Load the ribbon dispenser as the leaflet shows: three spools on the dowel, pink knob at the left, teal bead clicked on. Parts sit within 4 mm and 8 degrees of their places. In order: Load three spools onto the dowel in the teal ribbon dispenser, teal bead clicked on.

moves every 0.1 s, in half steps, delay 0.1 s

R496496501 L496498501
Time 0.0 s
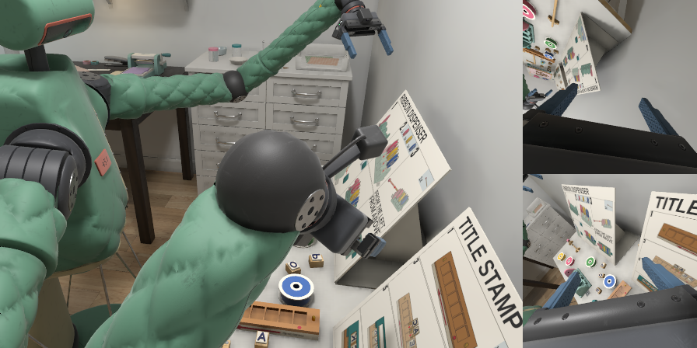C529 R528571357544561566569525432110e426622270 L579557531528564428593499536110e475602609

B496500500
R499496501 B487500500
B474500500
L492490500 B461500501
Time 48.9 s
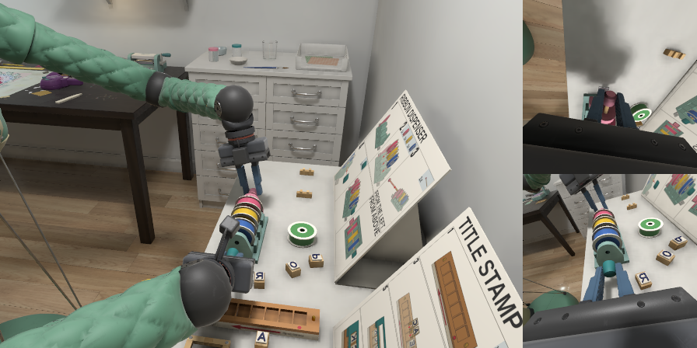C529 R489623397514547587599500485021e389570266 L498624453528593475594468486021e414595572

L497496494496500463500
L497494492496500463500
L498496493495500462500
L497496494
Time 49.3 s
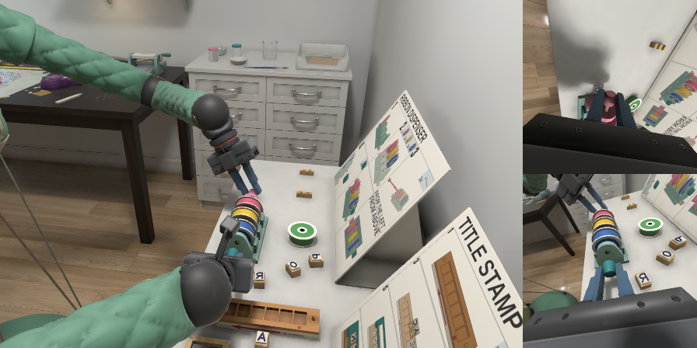C529 R489623397514547587599500485021e389570266 L498623452552581473582443488021e408600576

L496496496500502508500
L497498494503502531500
L497498494505500538500
L496496496504500537500
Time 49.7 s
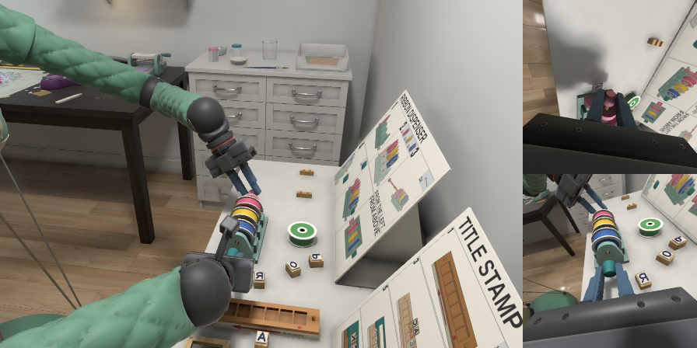C529 R489623397514547587599500485021e389570266 L498623451545585473586450486021e413597573

L494496497504500537500
L494496497504500537500
L496496496505500538500
L496496496505500535500
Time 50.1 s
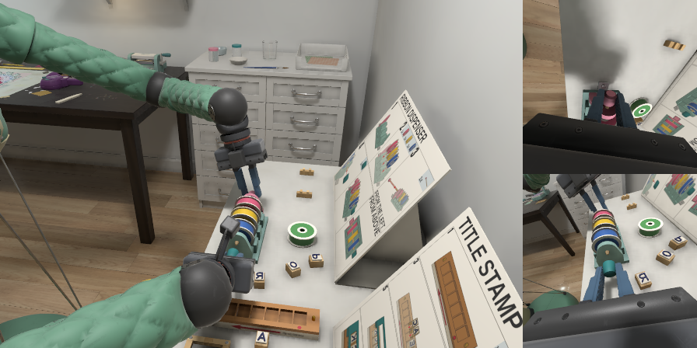C529 R489623397514547587599500485021e389570266 L498623450519595477596477485021e420592566

L494496497505500535500
L496496496
L499496496498500490500
L497496497494498469500
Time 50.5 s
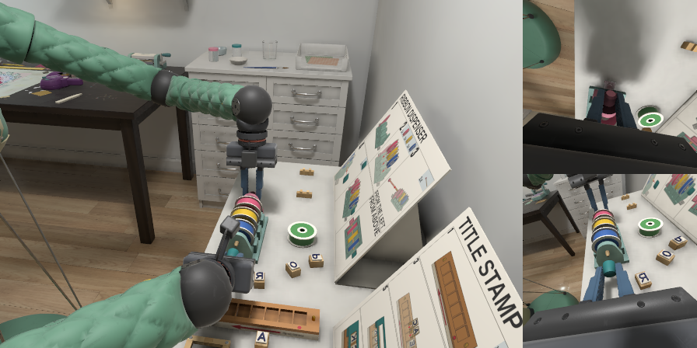C529 R489623397514547587599500485021e390570266 L497623449501598480599495484021e423591562

L497496497492500462500
L499496496495500462500
L498496493495500462500
L500496494494500463500
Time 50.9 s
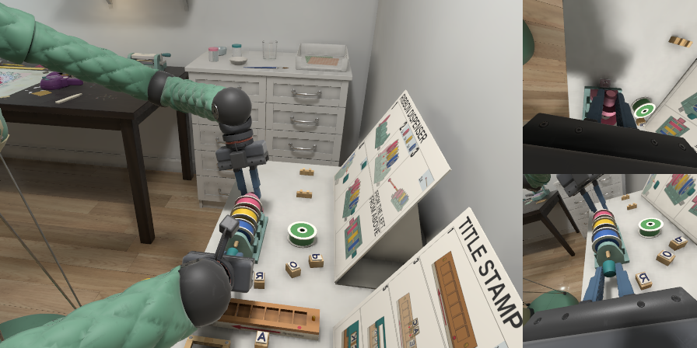C529 R489623397514547587599500484021e389570266 L497623448528593477594468486021e417594568

L499498496494502463500
L497498494494502463500
L497498494494500463500
hold
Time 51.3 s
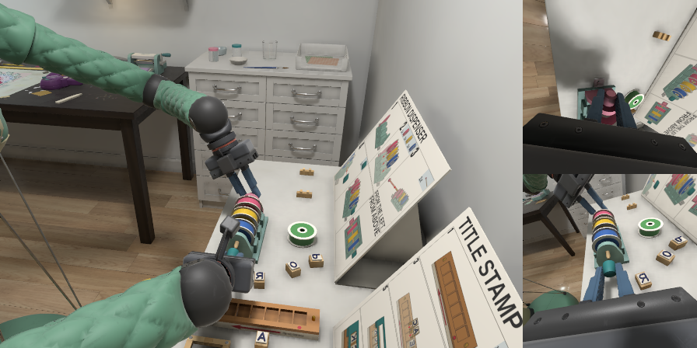C529 R489623397514547587599500485021e389570266 L498623448553581473581443488021e410599573

L494498494499502510500
L496498496503502531500
L496496496504502537500
L496496496504500537500
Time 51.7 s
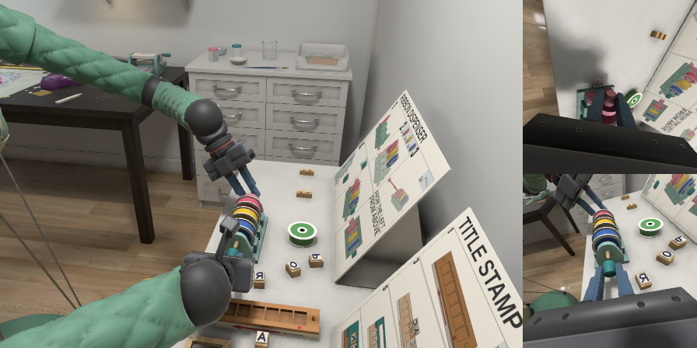C529 R489623397514547587599500485021e389570266 L498623448545585474586451487021e415595571

L496496496502500538500
L496496496502500538500
L496496496504500537500
L494496497502500535500
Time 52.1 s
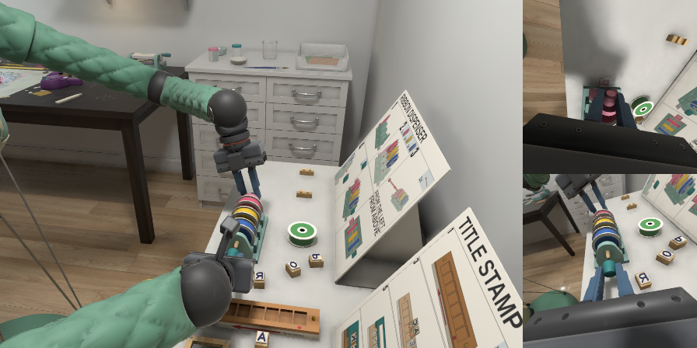C529 R489623397514547587599500485021e389570266 L497623448520596478596477485021e421591565

L494496497502500535500
hold
L499496496497500492500
L499496496492500470500
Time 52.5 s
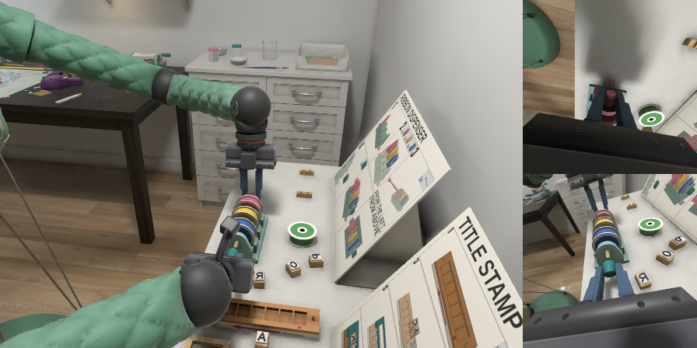C529 R489623397514547587599500485021e389570266 L497623448502598481599495485021e424589562

L497496497491500463500
L497496497492500465500
L499496496494502463500
L499496496494502472500
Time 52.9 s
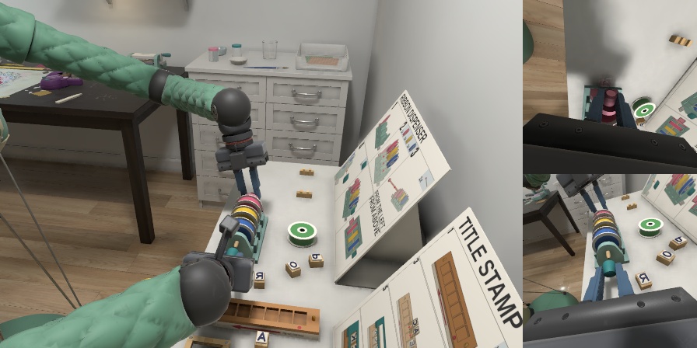C529 R489623397514547587599500484021e389570266 L497623448528593477594468486021e418592569

L496498496
L496498496497500497500
hold
hold
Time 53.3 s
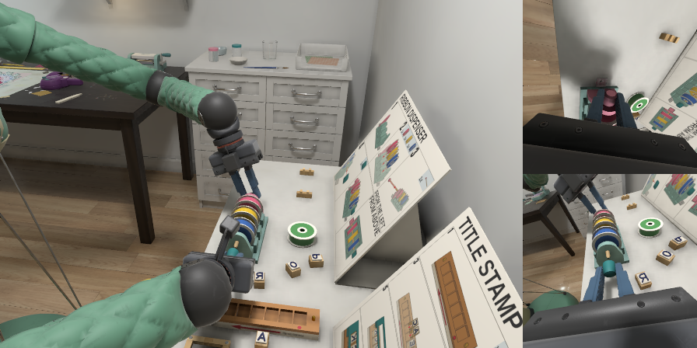C529 R489623397514547587599500485021e389570266 L498623448537590475590459486021e417593570

hold
hold
hold
hold
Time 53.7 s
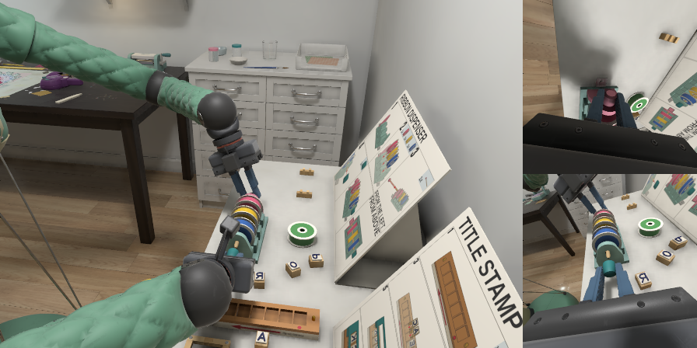C529 R489623397514547587599500485021e389570266 L498623448537590475590459486021e417593570

R499496504
R499496507
R500498511
R499498513
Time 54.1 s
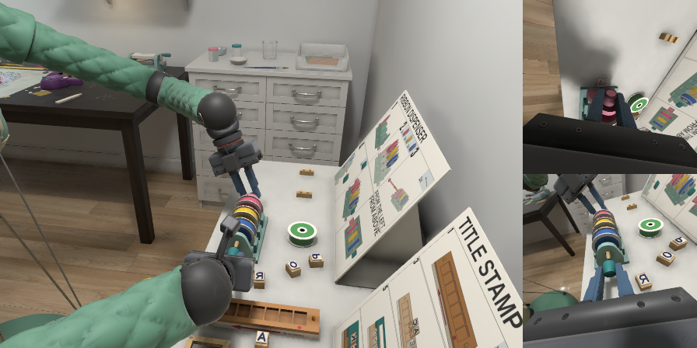C529 R489623398514547587599500485021e390571267 L498623448537590475590459486021e417593570

R499496513
R499496513
R499498513
R500498511
